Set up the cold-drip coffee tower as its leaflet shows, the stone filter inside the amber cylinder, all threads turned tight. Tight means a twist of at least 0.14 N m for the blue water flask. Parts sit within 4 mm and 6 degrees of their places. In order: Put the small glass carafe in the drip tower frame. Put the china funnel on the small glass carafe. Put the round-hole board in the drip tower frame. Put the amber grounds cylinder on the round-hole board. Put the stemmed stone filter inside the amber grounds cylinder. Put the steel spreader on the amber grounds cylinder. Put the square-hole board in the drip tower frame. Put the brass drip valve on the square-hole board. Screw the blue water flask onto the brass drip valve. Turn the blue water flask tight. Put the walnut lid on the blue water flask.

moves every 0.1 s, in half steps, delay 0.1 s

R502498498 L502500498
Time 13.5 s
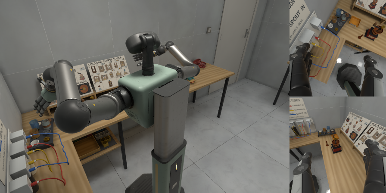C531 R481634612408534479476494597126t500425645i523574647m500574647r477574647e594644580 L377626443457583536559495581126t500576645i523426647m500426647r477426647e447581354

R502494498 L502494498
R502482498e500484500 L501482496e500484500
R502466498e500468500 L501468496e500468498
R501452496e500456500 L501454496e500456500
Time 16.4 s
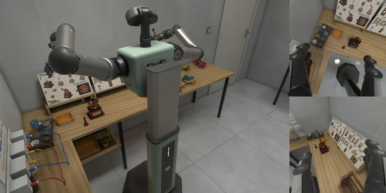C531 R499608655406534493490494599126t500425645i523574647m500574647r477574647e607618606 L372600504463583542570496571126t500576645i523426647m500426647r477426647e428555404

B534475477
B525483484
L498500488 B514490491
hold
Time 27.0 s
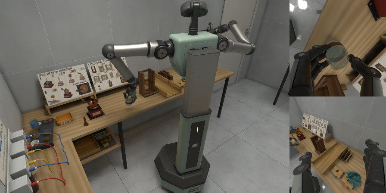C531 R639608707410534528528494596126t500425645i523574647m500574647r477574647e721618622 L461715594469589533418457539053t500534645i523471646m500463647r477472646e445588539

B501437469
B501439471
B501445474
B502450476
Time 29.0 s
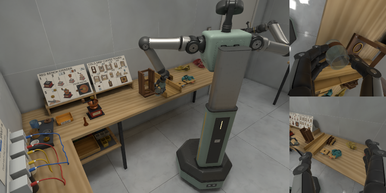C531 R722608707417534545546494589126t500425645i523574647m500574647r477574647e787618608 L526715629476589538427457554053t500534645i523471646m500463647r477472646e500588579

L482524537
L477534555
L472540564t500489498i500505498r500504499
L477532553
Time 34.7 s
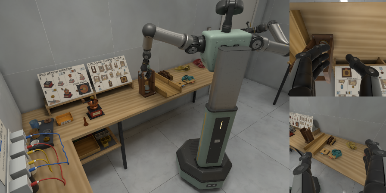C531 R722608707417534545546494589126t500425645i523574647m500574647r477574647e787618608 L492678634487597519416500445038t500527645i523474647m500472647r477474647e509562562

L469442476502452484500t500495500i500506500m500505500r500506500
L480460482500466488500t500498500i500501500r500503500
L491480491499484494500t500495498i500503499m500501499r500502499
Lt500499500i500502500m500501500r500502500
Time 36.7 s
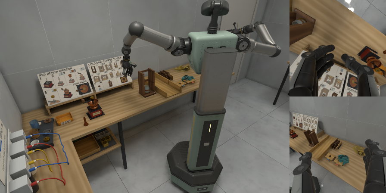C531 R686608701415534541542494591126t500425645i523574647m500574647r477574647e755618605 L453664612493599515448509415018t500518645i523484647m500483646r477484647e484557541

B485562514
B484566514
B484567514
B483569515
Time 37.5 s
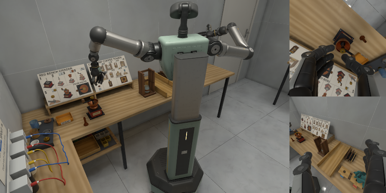C531 R619608684412534534534494594126t500425645i523574647m500574647r477574647e696618594 L394665576492599514456509411018t500518645i523484647m500483646r477484647e432557508

B482571515
B483569515
B485566514
B485563514
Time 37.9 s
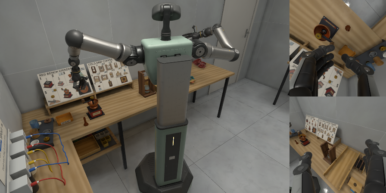C531 R584608673411534530529494595126t500425645i523574647m500574647r477574647e665618587 L365665554491599514460509409018t500518645i523484647m500483646r477484647e405557488

B486559513
B486558512
L504496498 B487553511
B488549511
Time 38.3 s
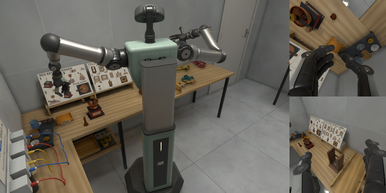C531 R554608662410534526526494596126t500425645i523574647m500574647r477574647e638618579 L340665535491599514464509407018t500518645i523484647m500483646r477484647e382557471

B490544509
B491538508
B492533507
B494528506
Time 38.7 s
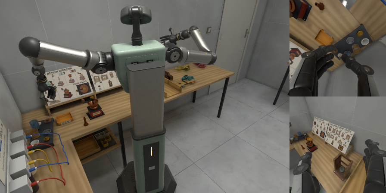C531 R532607653409534523523494597126t500425645i523574647m500574647r477574647e619618573 L321665520491599514466510406018t500518645i523484647m500483646r477484647e366557457

B495521504
B496515503
B498509502
hold
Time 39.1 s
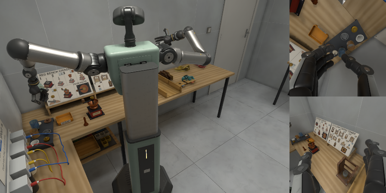C531 R521607648409534522521494598126t500425645i523574647m500574647r477574647e610618570 L312665512490599513468510406018t500518645i523484647m500483646r477484647e358557450

hold
hold
hold
hold
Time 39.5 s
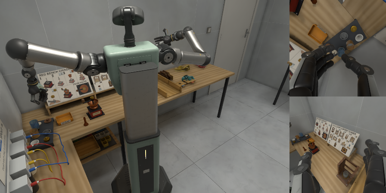C531 R521608649409534522521494598126t500425645i523574647m500574647r477574647e609618569 L312664512490599513468509406018t500518645i523484647m500483646r477484647e358557450

hold
hold
hold
hold
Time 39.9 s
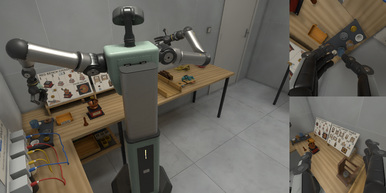C531 R521608648409534522521494598126t500425645i523574647m500574647r477574647e609618569 L312665512490599513468509406018t500518645i523484647m500483646r477484647e358557449

L497512490500488498500
L490530481499472496500
L481550474499456494500
L474564467497446494500
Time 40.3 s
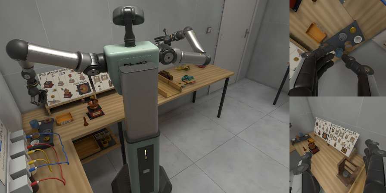C531 R521608649409534522521494598126t500425645i523574647m500574647r477574647e609618569 L311668510490599512477510403018t500518645i523484647m500483646r477484647e357559450

L469572462497438492500
L469576460497432492500
L468578458497432492500
L468580456497432490500
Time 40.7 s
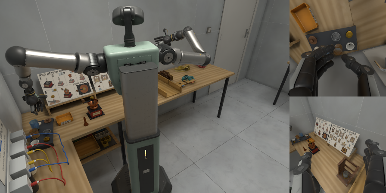C531 R521608648409534522521494598126t500425645i523574647m500574647r477574647e609618569 L304683503492600506523508403018t500518645i523484647m500483646r477484647e350567453

L468578458497432490500
L469580460495432493500
L469584460495432493500
L471584459495434493500
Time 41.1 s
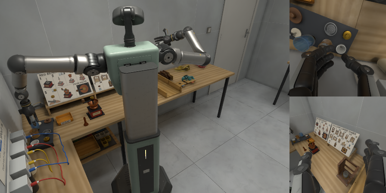C531 R521608648409534522521494598126t500425645i523574647m500574647r477574647e609618569 L297701494498600501568502427018t500518645i523484647m500483646r477484647e344580459

L473578463495438493500
L478570467495446493500
L485550476497460494500
L492532483498474496500
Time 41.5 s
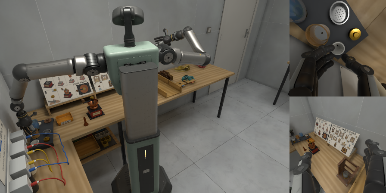C531 R521608648409534522521494598126t500425645i523574647m500574647r477574647e609618569 L291718486506600499594494465018t500518645i523484647m500483646r477484647e339594467

L497514492498488500500
hold
hold
hold
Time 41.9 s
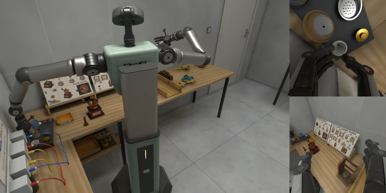C531 R521608648409534522521494598126t500425645i523574647m500574647r477574647e609618569 L289723484508600498597492477018t500518645i523484647m500483646r477484647e338599470

L490512503502500500500
L478526505
L481538506502500502500
L486542504t500498500i500502500m500501500r500502500
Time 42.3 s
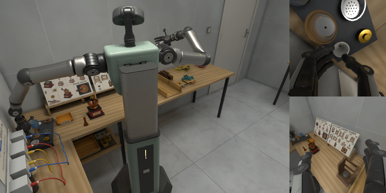C531 R521608648409534522521494598126t500425645i523574647m500574647r477574647e609618569 L287726485508600499597492477018t500518645i523484647m500483646r477484647e337603473

L494538501t500495500i500505500m500504500r500505500
L500530500
L502516498t500495500i500505500m500504500r500505500
Lt500495500i500505500m500505500r500505500
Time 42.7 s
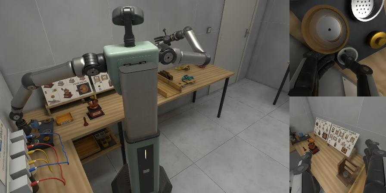C531 R521608648409534522521494598126t500425645i523574647m500574647r477574647e609618569 L285734486507600500597493477012t500515645i523487647m500485646r477487647e337611478

Lt500495500i500505500r500505500
Lt500495500i500505500m500504500r500505500
L502500500t500499500i500505500m500505500r500505500
Lt500499499i500501500m500500501r500499500
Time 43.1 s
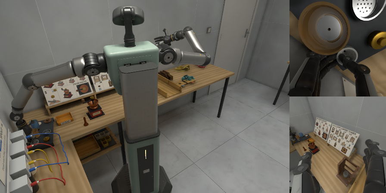C531 R521608648409534522521494598126t500425645i523574647m500574647r477574647e609618569 L285735486507600500597493477003t500511645i523492647m500490646r477493646e337611478

Lt500495497i500501499m500502499r500501499
Lt500490495i500502498m500503498r500502498
L502496500t500488495i500504498m500504498r500504498
L502478500t500490496m500505498
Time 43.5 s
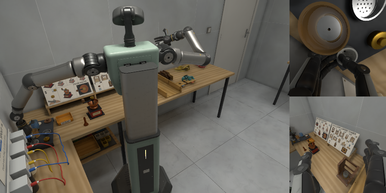C531 R521608648409534522521494598126t500425645i523574647m500574647r477574647e609618569 L285735486507600499597493477001t500509644i523496645m500490646r477495645e337611478

L500454500502502500500i500502499
L500430498500512500500m500508497r500502499
L502416498500524500500
L504400499500544498500
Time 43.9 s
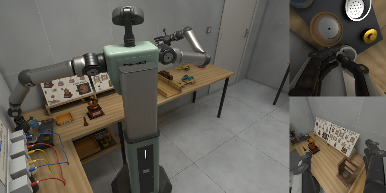C531 R521608648409534522521494598126t500425645i523574647m500574647r477574647e609618569 L285724486507600499596493471000t500507644i523497645m500489647r477496645e337604474

L510390503498564498500
L526398515498572498500
L540410527498574498500
L551422536498576498500e518456467
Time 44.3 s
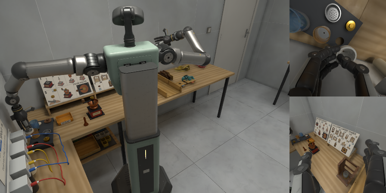C531 R521608648409534522521494598126t500425645i523574647m500574647r477574647e609618569 L289702488505600495572493431000t500507644i523497645m500489647r477497645e340590465

L555430539498574498500
L558430541498572498500
L559428539498572500500
L559424537498574500500
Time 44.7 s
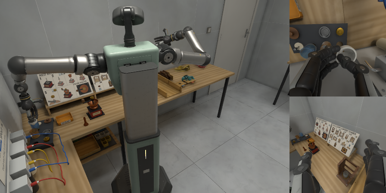C531 R521608648409534522521494598126t500425645i523574647m500574647r477574647e609618569 L301687497501600491525491404000t500507644i523497645m500489647r477497645e344580458

L557424533498572498500t500494497i500502499m500509496
L552424528498566498500e521446493
L547430522498560500500e524432501
L536446516498546500500e521446503
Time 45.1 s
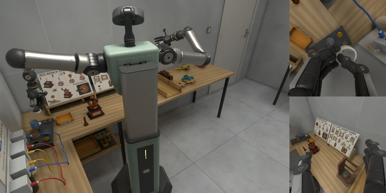C531 R521608648409534522521494598126t500425645i523574647m500574647r477574647e609618569 L312670503495599490473489404000t500507644i523497644m500490646r477497645e349569454

L523460509498530498500
L512478502500514498500
hold
hold
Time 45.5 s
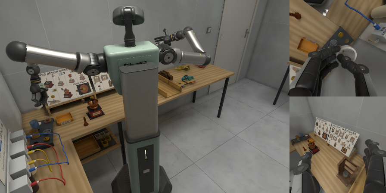C531 R521608649409534522521494598126t500425645i523574647m500574647r477574647e609618569 L317663505493599490455488412000t500507644i523497644m500490646r477497645e353561454

L498500498500500500500
hold
B500497500
B501492500
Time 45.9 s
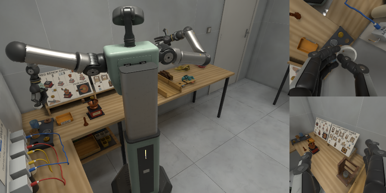C531 R521608648409534522521494598126t500425645i523574647m500574647r477574647e609618569 L317664505493599490455488412000t500507644i523497644m500490646r477497645e352561454

B502487500
Lt500494498m500509496r500502499 B502481500
B502475500
B503470500
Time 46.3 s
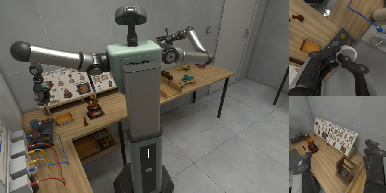C531 R526608651409534522521494598126t500425645i523574647m500574647r477574647e614618572 L322664508493599490455488412000t500507644i523497644m500490646r477497644e357561456

B504465500
B504460500
L504498499 B505456500
B505452500
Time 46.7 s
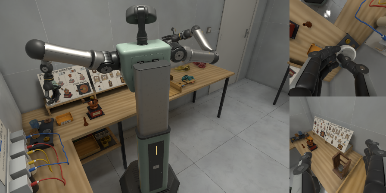C531 R541608658409534522521494598126t500425645i523574647m500574647r477574647e627618578 L337664515493599490455488412000t500507644i523498644m500490646r477497644e371561463

B505448500
B506444500
B507440500
B507437500
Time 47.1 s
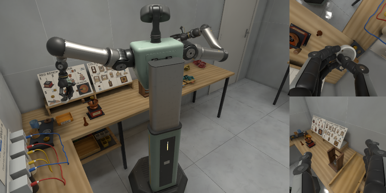C531 R563607668409534522521494598126t500425645i523574647m500574647r477574647e648618587 L359664525493599490455488412000t500507644i523498644m500490646r477497644e392561472

B507433500
B507431500
B507430500
B507428500
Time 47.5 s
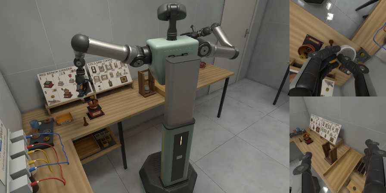C531 R589608680409534522521494598126t500425645i523574647m500574647r477574647e674618599 L385664537493599490455488412000t500507644i523498644m500490646r477497644e417561484

B508426500
B508427500
B508427500
B508426500
